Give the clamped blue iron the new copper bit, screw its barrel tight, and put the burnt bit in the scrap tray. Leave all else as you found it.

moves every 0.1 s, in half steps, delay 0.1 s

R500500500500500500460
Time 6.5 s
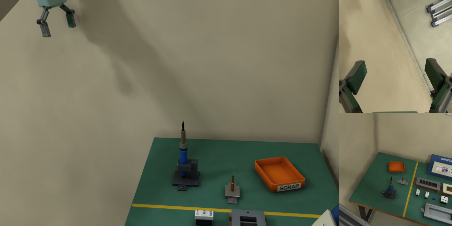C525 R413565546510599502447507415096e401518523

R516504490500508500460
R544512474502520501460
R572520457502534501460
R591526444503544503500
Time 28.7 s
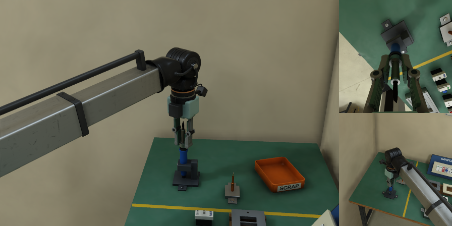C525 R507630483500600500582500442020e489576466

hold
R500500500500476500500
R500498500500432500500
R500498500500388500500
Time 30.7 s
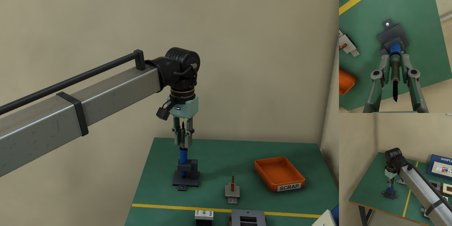C525 R507629483500600500406500535019e488575466

R502494501500348500500
R500494500500348500500
R500494500500348500500
R500494500500348500500
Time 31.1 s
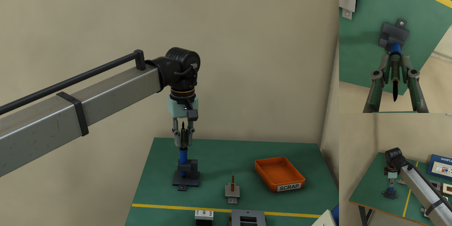C525 R507629483500600500411500454019e488575466

R500494500500348500500
R500494500500348500500
R499494502500348500500
R500494500500348500500
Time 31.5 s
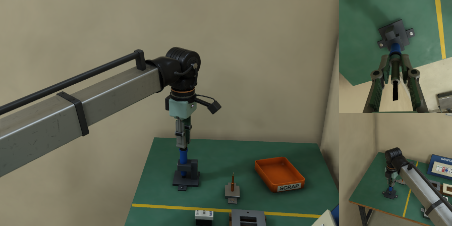C525 R507629483500600500475500403019e489575466

R500494500500348500500
R500494500500374500500
R500494500500418500500
hold
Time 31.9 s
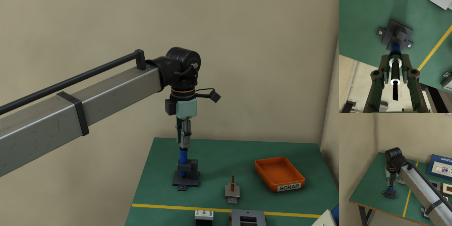C525 R507629483500600500544500410019e489575466

hold
hold
hold
R500494500500500500514
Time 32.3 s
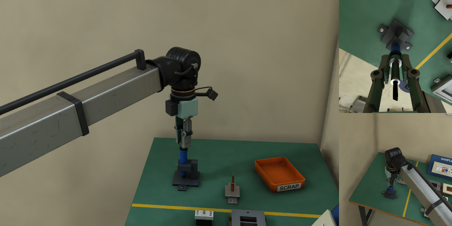C525 R507629483500600500550500413019e489575466

hold
hold
hold
R498502499500508500500
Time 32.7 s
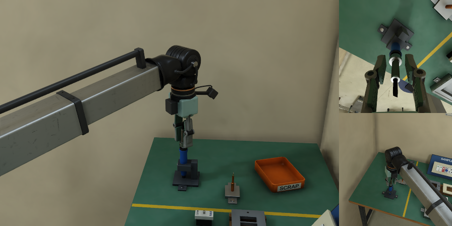C525 R507628483500600500550500413034e489574466

R498500499500544500500
R498500499500586500500
R500500500500620500500
R500502500500636500500
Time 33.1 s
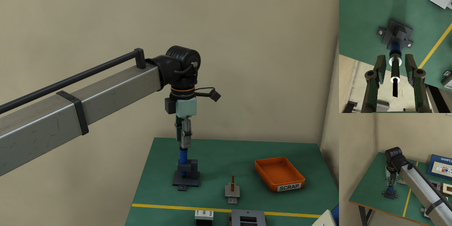C525 R507628483500600500516500401034e489574466

R500502500500640500500
R500502500500642500500
R500500500500642500500
R500500500500644500500
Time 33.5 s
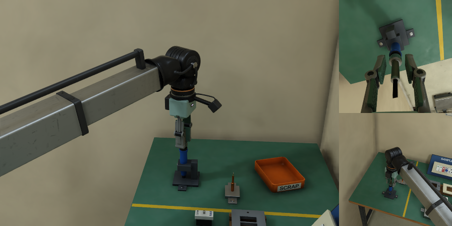C525 R507629483500600500442500418034e489575466

R500500500500644500500
R500500500500644500500
R500500500500644500500
R500502500500644500500
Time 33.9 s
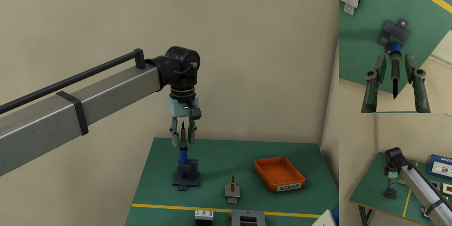C525 R507629483500600500401500484034e488575466

R500502500500642500500
R500502500500642500500
R500500500500642500500
R500500500500644500500
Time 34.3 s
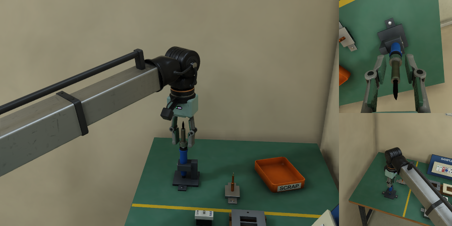C525 R507629483501600500419500559034e488575466

R500500500500644500500
R500500500500644500500
R500500500500644500500
R500500500500644500500
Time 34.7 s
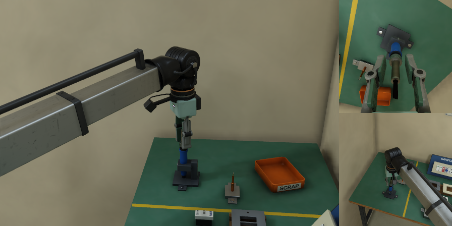C525 R507629483500600500485501599034e488575467

R500502500500644500500
R500502500500642500500
R500502500500642500500
R500500500501636498500
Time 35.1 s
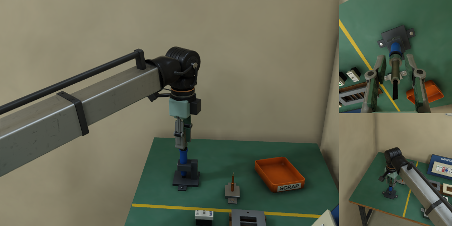C525 R507629483500600499560501580034e489575467

R500500500501600498500
hold
R500500500500524500500
hold
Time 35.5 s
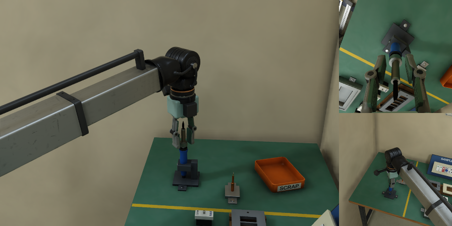C525 R507629483500600500588500548034e488575466

hold
hold
hold
R500500500500498500466
hold
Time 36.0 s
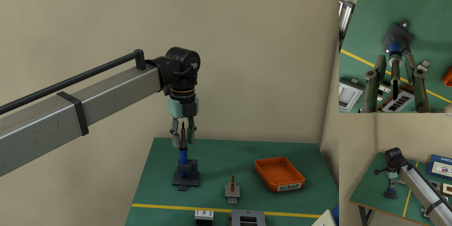C525 R507629483500600500589500547032e489575466

hold
hold
hold
hold
R500500500500478500500
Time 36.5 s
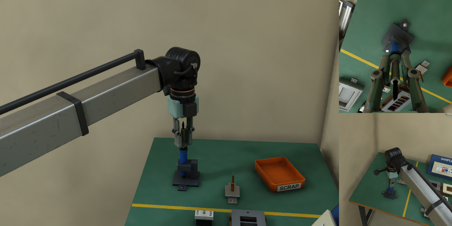C525 R507629483500600500588500547019e489575466

R500498500500440500500
R500498500500402500500
R500498500500380500500
R500498500500372500500
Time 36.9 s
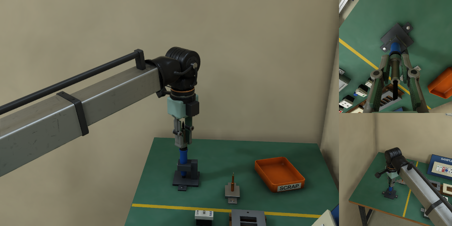C525 R507629483500600500561500579019e488575466

R500496500500368500500
R500496500500368500500
R500496500500366500500
R500496500500368500500
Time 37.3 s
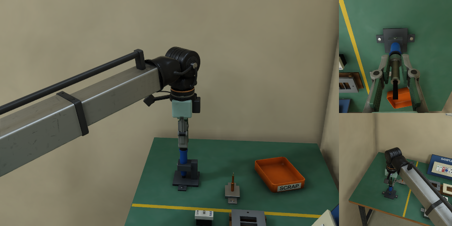C525 R507629483500600500493500600019e488575466

R500494500500366500500
R500494500500366500500
R500498500499366502500
R500500500499390502500
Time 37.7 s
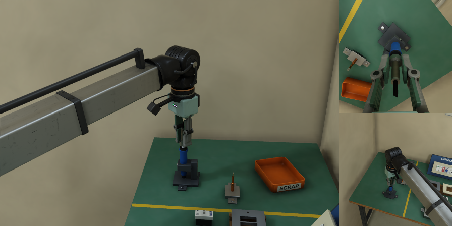C525 R507628483500600500428500569019e489574466

R500500500500428500500
hold
hold
hold
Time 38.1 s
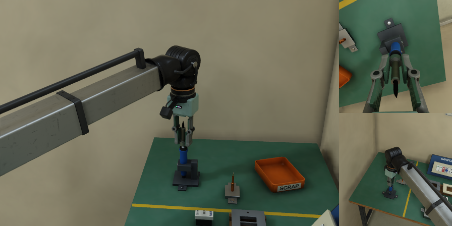C525 R507628483500600500410500544019e489574466

hold
R500480500
R500458500
R500430500
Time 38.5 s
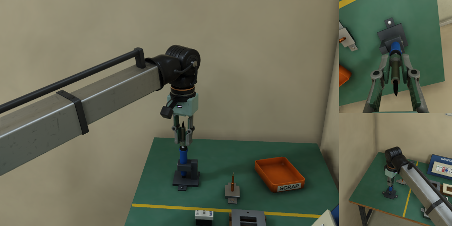C525 R507626483500600500410500543019e489572466

R500412500
R500404500
R498410499
R500434500
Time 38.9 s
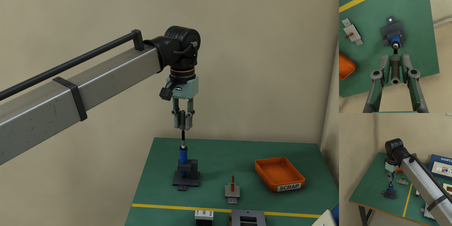C525 R507612483500600500410500543019e489560466

hold
hold
hold
hold
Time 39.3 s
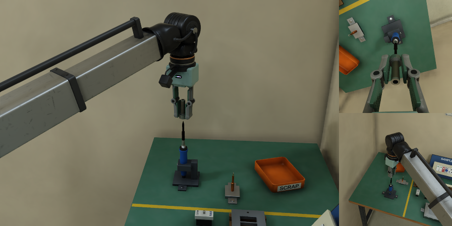C525 R507607483500600500410500543019e489556466

R492510527500504500500
R484522555500508500500
R476546588500512500500
R470568604500516500500
R471588610500516500500
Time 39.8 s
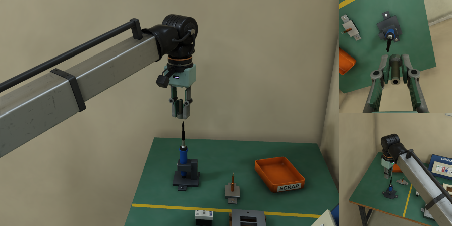C525 R505611492500600500412500547019e487561477

R471602607500518500500
R474614594500518500500
R477626578500518500500
R484636555500518500500
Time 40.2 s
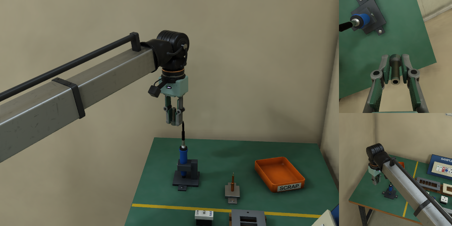C525 R500628508500600500417500556019e483576492

R490640536500516500500
R496626517500514500500
R499606507503510500500
R499576502
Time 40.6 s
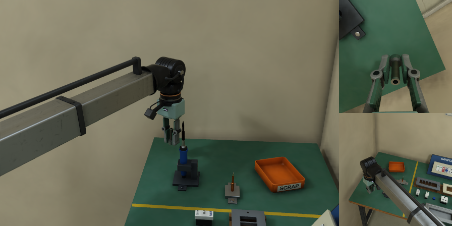C525 R499649514500600499422500563019e482595496

R498552499
R498530499500502500500
R500514500
hold
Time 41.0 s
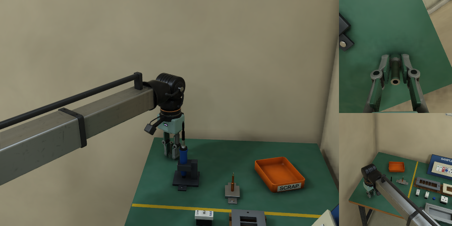C525 R498658514500600500424500564019e482601495

hold
hold
R500502500500500500513
hold
hold
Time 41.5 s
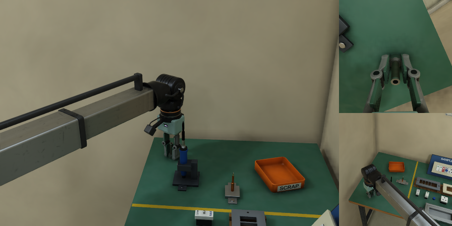C525 R498658514500600500424500565029e482601495

hold
R500494500
R500462500
R500422500501500498500
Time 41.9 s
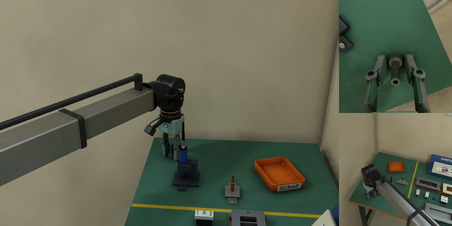C525 R498657514500600500424500565033e482600495

R502388494505502494500
R505372486513504488500
R508368470517506483500
R511370454520506480500
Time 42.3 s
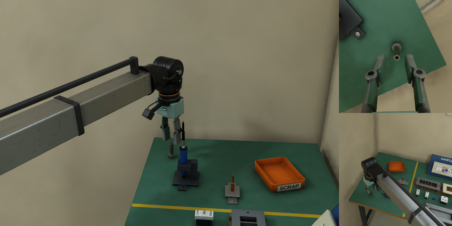C525 R499638513505600505425500566033e480583491

R514374441521506479500
R518378431521506479500
R517382425521506479500
R517384422521506479500
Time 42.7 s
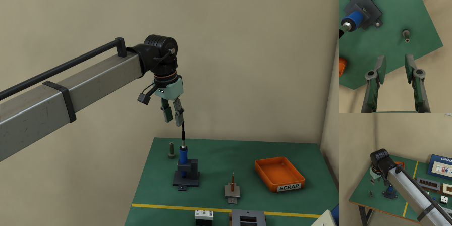C525 R501618503517597517427501569033e475567475

R520386419521506479500
R520394419521506479500
R520436419520506480500
R519488424521508482500
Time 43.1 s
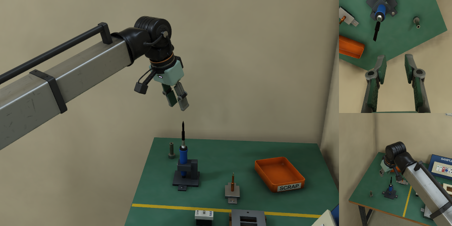C525 R505601489529592527430501571033e471555457

R513548445521506482500
R508586470519506482500
R502592489513504485500
R500580497508504491500
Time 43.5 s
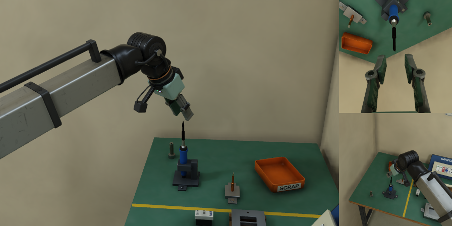C525 R506611483538585535432500573033e466567446

R501550498
hold
R500510500
hold
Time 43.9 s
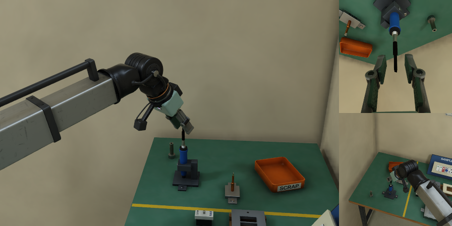C525 R506617483540584536433500574033e465573445

hold
hold
R500500500500500500467
hold
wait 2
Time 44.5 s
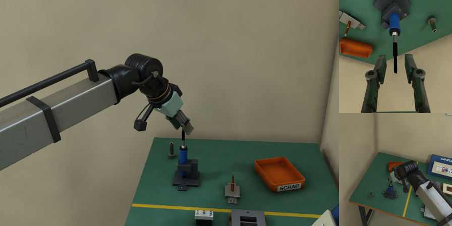C525 R506618483540584536433500574023e465574445

hold
hold
R500482500
R500450500
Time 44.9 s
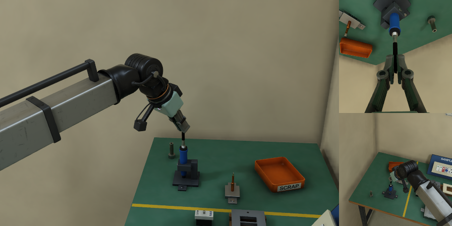C525 R506618483540584536433500574004e465573445

R500414500497500503500
R498384499495502506500
R506368500492504509500
R514362499492506512500
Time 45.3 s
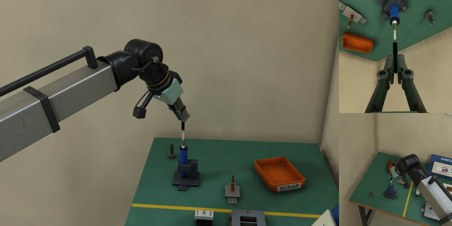C525 R506604482539585535433500574004e467558447

R541392499491508513500
R575450496491508513500
R602512499489506512500
R613558498489506512500
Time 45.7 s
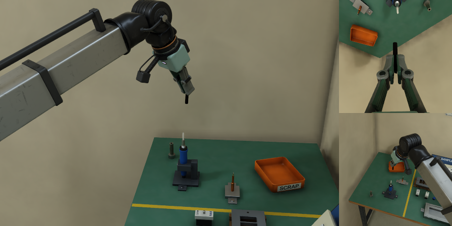C525 R513589482534589529436499577004e479546450

R613584498489506512500
R610596495492506512500
R609598497492506512500
R609598497492506512500
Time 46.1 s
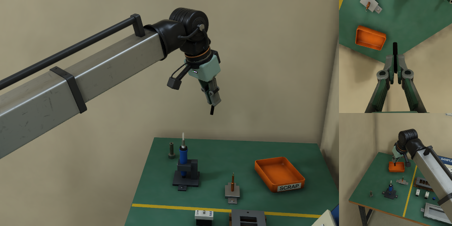C525 R532602482528593523439499579004e499556454

R609598497489506512500
R609598497489508512500
R607600495489508512500
R606600497489506512500
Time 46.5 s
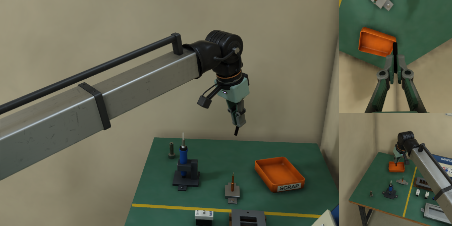C525 R549617481523596517442499581004e519568458

R606602497489506512500
R603604497489506512500
R591604499492506512500
R571602498494506510500
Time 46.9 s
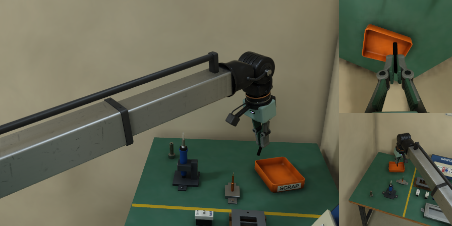C525 R566634481516598511445500583004e538582462

R548590497493504508500
R525572498496504505500
R511548499
R503528500
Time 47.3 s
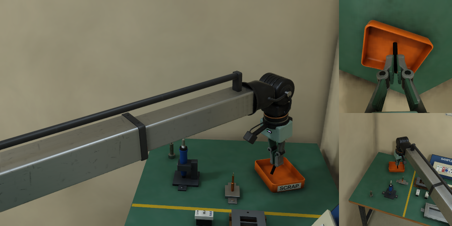C525 R574648481512599508447500585004e546593463

hold
hold
hold
hold
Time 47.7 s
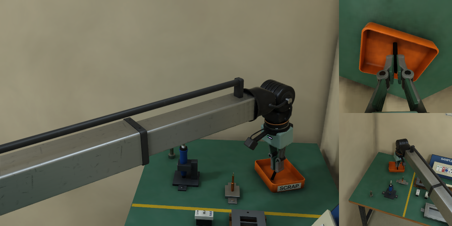C525 R574650481512599508447500585004e546594463

R500498500500500500520
hold
hold
R500500500
R500482500501500498500
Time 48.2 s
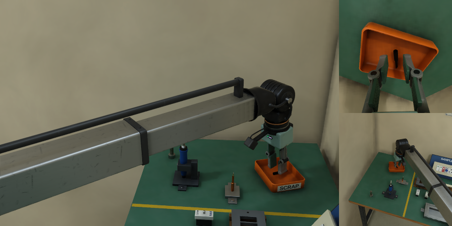C525 R574650481512599508447500585026e546594463

R497448500502498494500
R487414494506498490500
R469392487510498485500
R443398474512500484500
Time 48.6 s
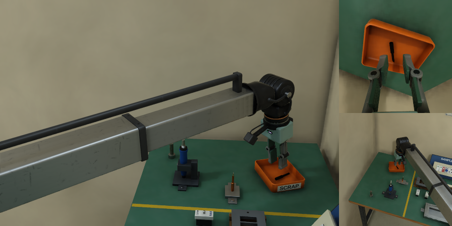C525 R573642480515598510447500585026e542585461

R417414462513500479500
R396444452513498479500
R383468446513498479500
R381500444513498479500
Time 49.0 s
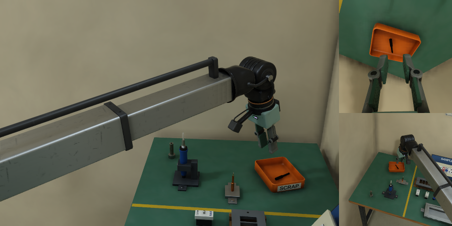C525 R560629474526595516446500584026e521577450

R387532447513498479500
R406564455513500479500
R434592469514500481500
R460598481512500484500
